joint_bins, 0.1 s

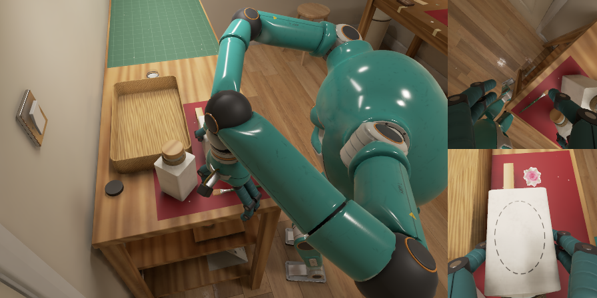R joints 135 21 -94 86 -81 99 70, 464 26 871, 15 -44 -89, -94 -34 0, 78, tips 0 -51 145, 12 45 146, -12 45 147. L joints 137 106 -83 118 -64 103 14, 391 353 1016, 0 0 -100, 87 -49 0, 85, tips 0 52 145, 12 -50 146, -12 -51 147. Torso joints 365. Base. Camera 359 691 1542, 8 -67 -74, -99 -12 0

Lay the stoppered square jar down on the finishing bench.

128 128 128 128 128 128 128 128 128 128 128 128 128 128 128 128 128 128 128 128 128 128 128 128 172 128 128 128 128 128 128 128 128 128 128 128 128 128
